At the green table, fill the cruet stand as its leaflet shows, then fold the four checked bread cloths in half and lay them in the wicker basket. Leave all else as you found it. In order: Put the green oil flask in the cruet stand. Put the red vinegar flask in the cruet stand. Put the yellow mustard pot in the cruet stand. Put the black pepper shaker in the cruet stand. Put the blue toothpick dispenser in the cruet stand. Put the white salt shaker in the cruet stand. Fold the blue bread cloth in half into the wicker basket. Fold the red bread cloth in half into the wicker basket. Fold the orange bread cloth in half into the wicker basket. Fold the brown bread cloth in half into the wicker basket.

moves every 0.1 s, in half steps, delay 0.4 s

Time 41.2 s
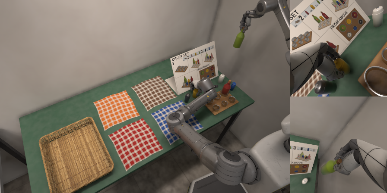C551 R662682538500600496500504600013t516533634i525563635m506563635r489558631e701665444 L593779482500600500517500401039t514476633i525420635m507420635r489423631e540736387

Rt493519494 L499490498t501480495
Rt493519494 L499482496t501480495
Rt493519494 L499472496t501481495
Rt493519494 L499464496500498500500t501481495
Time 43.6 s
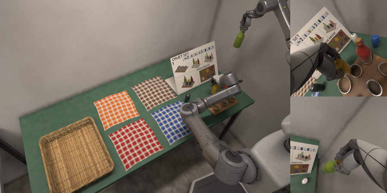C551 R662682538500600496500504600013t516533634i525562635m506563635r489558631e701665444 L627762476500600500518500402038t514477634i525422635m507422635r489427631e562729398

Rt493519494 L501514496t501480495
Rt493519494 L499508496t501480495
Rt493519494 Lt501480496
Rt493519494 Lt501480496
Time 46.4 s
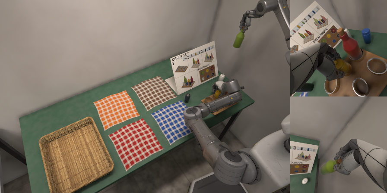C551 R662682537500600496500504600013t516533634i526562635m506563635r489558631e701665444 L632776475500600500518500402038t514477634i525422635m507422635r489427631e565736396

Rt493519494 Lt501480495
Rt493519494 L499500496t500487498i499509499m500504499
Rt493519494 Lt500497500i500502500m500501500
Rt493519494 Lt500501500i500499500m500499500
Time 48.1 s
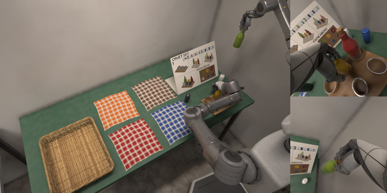C551 R662682537500600496500504600013t516533634i526562635m506563635r489558631e701665444 L632776475500600501518500402061t512488634i525411635m507411635r489410631e566736395

Rt493519494
Rt493519494 L497494497
Rt493519494i497489496 L497482497
Rt493519493 L499468498e501478510
Rt493519493 L499452498
Rt493519493 L499440496
Rt493519494 L497430497
R498496492t493519494 L491430496500502500500
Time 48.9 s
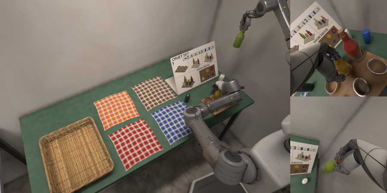C551 R662682537500600496500504600013t516533634i525562635m506563635r489558631e701665444 L632773475500600501518501402061t512488634i525411635m507411635r489410631e565735396

R492498486t493519494 L476442496500508500500
R486500479t493519494 L463460494498514501500
R479502471500498500500t493519494 L450476493500522500500e443488491
R475506461500496500500t493519494 L443486491500528500500e432488486
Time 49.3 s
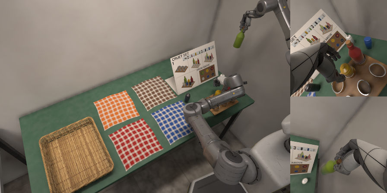C551 R662682537500600496500504600013t516533634i525562635m506563635r489558631e701665444 L631760475500600501517501402061t512488634i525411635m507411635r489410631e564728399

R470510454500496500500t493519494 L437492491500530500500
R467510449t493519494 L435494491499528498500
R461512442498496501500t493519494 L433494492499528498500
R458512439498496501500t493519494 L433492492500530500500
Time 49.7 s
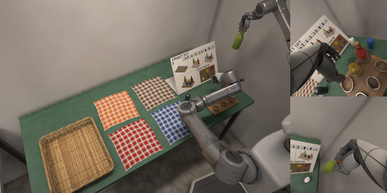C551 R658684532500600497499503600013t516533634i525562635m506563635r489558631e705668444 L622754474500600501502501400061t512488634i525411635m507411635r489410631e552725397

R458514439500496500500t493519493 L433492492500530500500
R458514439500494500500t493519493 L433492492500530500500
R458512439498494501500t493519494 L433494492498530501500
R458512439498496501500t493519494 L433494492498528499500
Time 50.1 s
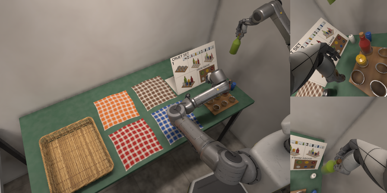C551 R651687521500600497497503600013t516533634i525562635m506563635r489558631e711672444 L608753473500600501481501402061t512488634i525411635m507411635r489410631e538725391

R456514440498496501500t493519494 L433492492499528498500
R456514440498496501500t493519494 L435492491500528500500
R458514439498496501500t493519494e487516506 L438494493500530500500
R458514441500496500500t493519494e487518506 L442498494500528500500
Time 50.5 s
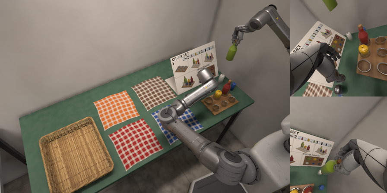C551 R642691509501600497493503600013t516533634i525562635m506563635r489558631e713675444 L595752472500600500460500408061t512488634i525411635m507411635r489410631e526722384

R458514441500494500500t493519494e481516507 L450504493500526500500
R458512439t493519494 L461514494500522500500
R458514439498496501500t493519494 L469534494500512500500
R458516441498496501500t493519494 L478546496
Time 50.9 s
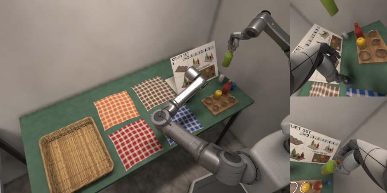C551 R634695497500600497490503600013t516533634i525562635m506563635r489558631e712678445 L581752470500600500441500419061t512488634i525411635m507411635r489410631e518719379

R458516441498494501500t493519494e476500505 L489548497
R461518442500494500500t493519494e484494502 L497540497
R463524444500494500500t493519493e482498503 L501530496500500500500
R469534449t493519493 L501520496
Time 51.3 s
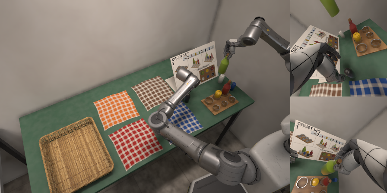C551 R625699485500600497487503599013t516533634i525562635m506563635r489558631e708679446 L575758470500600500433500426061t512488634i525411635m507411635r489410631e515721375

R475548455498498501500t493519494 L501510498
R481556464t493519494
R489562474t493519494
R496564480t493519494
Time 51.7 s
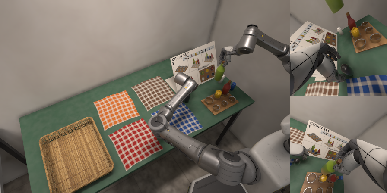C551 R617705473500600498483502599013t516533634i525562635m506563635r489558631e705679446 L574766469500600500433500426061t512488634i525411635m507411635r489410631e516725374

R499566484t493519494
R503568487t493519494
R501566489t493519494
R502560491t493519493m500493497
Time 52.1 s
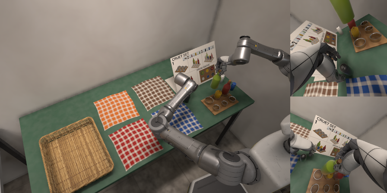C551 R614719468500600497483503599013t516533634i525562635m506563635r489558631e704686447 L574766470500600500433500426061t512488634i525411635m507411635r489410631e516725374

R502554493t493519493
R503548495t493519493e504540499
R501542496t493519494e502534499
R501536498t493519494
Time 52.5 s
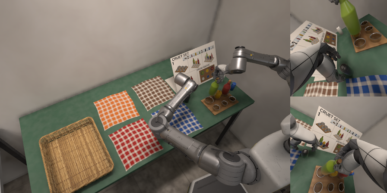C551 R615733466500600497483503598013t516533634i525562635m506563635r489558631e706693447 L574766470500600500433500426061t512488634i525411635m507411635r489410631e516725374

R499530498t493519494
R499522498t493519494
R501516498t493519494
R501508498t493519494
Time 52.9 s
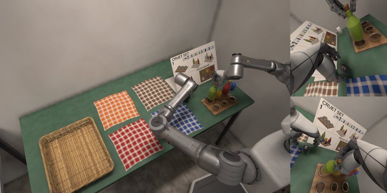C551 R615743465500600497483503598013t516533634i525562635m507563635r489558631e706700447 L574766470500600500433500426061t512488634i525411635m507411635r489410631e516725374

R501502498t493519494
Rt493519494
Rt493519494
Rt493519494
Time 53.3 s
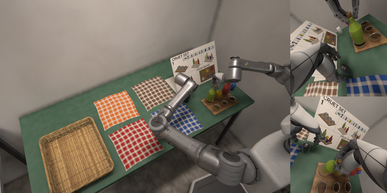C551 R615748466500600497483503598013t516533634i525562635m507563635r489558631e707702447 L574766470500600500433500426061t512488634i525411635m507411635r489410631e516725374

Rt493519494
Rt493519493
R500496500t493519493 L501498498
Rt493519493
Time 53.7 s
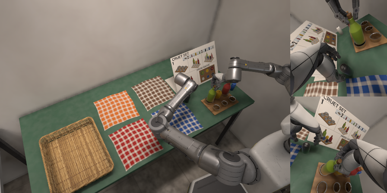C551 R615748466500600497483503598013t516533634i525562635m507563635r489558631e707702447 L574766470500600500433500426061t512488634i525411635m507411635r489410631e516725374

Rt493519494
Rt493519494 L501498498
Rt493519494
Rt493519494
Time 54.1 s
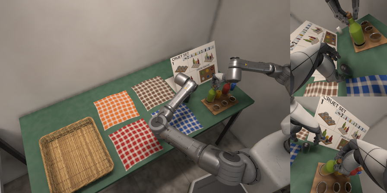C551 R615748466500600497483503598013t516533634i525562635m507563635r489558631e707702447 L574766470500600500433500426061t512488634i525411635m507411635r489410631e516725374

R501498498502500499500t493519494
R501500498502500501500t493519494
R501502498502500501500t493519494
R501504498502500501500t493519494
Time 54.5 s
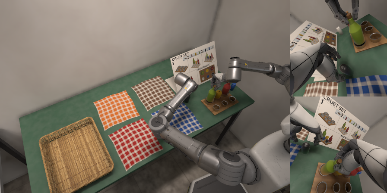C551 R615748466500600497483503598013t516533634i525562635m507563635r489558631e707702447 L574766470500600500433500426061t512488634i525411635m507411635r489410631e516725374

R501506498t493519494
R502508499t493519493
R500508500t493519493
R499506498t493519494
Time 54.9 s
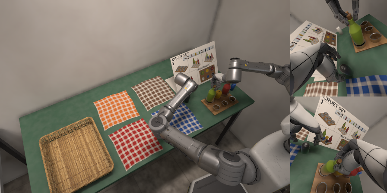C551 R615749466499600498483501599013t516533634i525562635m507563635r489558631e707703447 L574766470500600500433500426061t512488634i525411635m507411635r489410631e516725374

R499506496t493519494
R501506496t493519494
R501506498t493519494
R501506498t493519494
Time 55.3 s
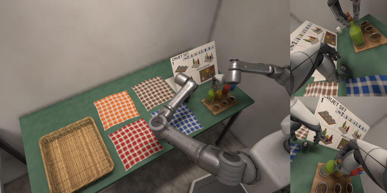C551 R615751466499600499483501599013t516533634i525562635m507563635r489558631e708704447 L574766470500600500433500426061t512488634i525411635m507411635r489410631e516725374

R499508498t493519494
R499508498t493519494
R501506498t493519493
R501506498t493519493
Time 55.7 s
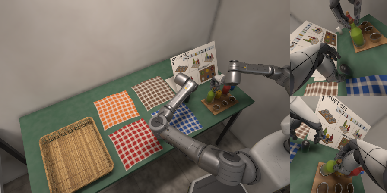C551 R615753466499600499483501599013t516533634i525562635m507563635r489558631e708705447 L574766470500600500433500426061t512488634i525411635m507411635r489410631e516725374

R501504498t493519493
R499502498t493519494
R499502498t493519494
Rt493519494
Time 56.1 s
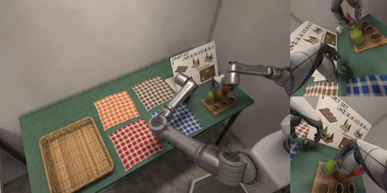C551 R615756466499600499483501599013t516533634i525562635m507563635r489558631e708706446 L574766470500600500433500426061t512488634i525411635m507411635r489410631e516725374

R499498498t493519494
Rt493519494
Rt493519494
R501498498t493519494
Rt493519494
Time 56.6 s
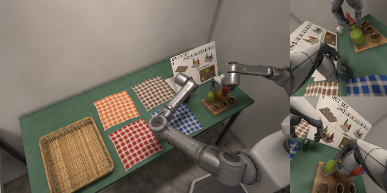C551 R615756466499600499483501599013t516533634i525562635m507563635r489558631e708706446 L574766470500600500433500426061t512488634i525411635m507411635r489410631e516725374

Rt493519494
Rt496510497i499494498m500496498
Rt500501500i500499500m500499500
Rt500499500i500501500m500501500r500501500
hold
R499500498t500500499i500501500m500501500r500502500
Rt500499500i500502500m500501500r500502500
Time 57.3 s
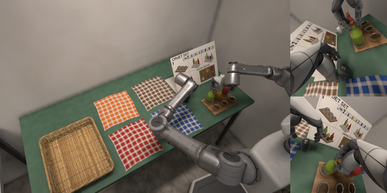C551 R615756466499600499483501599014t516532634i525562635m507563635r489558631e708706446 L574766470500600500433500426061t512488634i525411635m507411635r489410631e516725374

Rt499496500i500506500m500506500r500506500
Rt499492500i500511500m500513500r500509500
Rt498490500i500513500m500513500r500514500
Rt499491500i500512500m500511500r500518500
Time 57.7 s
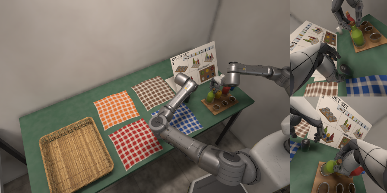C551 R615756466499600499483501599018t515530634i525564636m507565635r489560631e708706446 L574766470500600500433500426061t512488634i525411635m507411635r489410631e516725374

Rt499495500m500506500
Rt500499500
Rt500501500r500502500
hold
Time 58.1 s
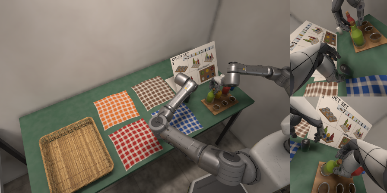C551 R615756466499600499483501599041t514521634i525577636m507578635r489574632e708706446 L574766470500600500433500426061t512488634i525411635m507411635r489410631e516725374

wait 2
R501484498t500497500i500504500m500503500r500503500 L501502498t501495500i500503500m500503500r500503500
R501470498t499496500i500505500m500505500r500505500 L501508498t500496500i500502500m500501500r500505500
R501452498 L501514498t501489499i499505500m499503500
R501440498 L501518498t500498500i500502500r500501500
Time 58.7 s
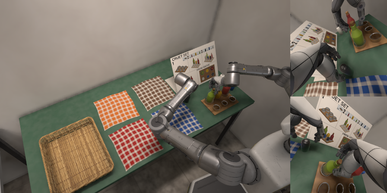C551 R615756466499600499483501599045t514520634i525581636m507581635r489582631e708706446 L574766470500600500433500426061t512488634i525411635m507411635r489410631e516725374

R504428501t500499500 L501522498t500496500i500503500m500502500r500501500
R512424505 L501526498t499503500i500501500m500502500
R525430514500498500500 L501524498
R540440524 L503522497
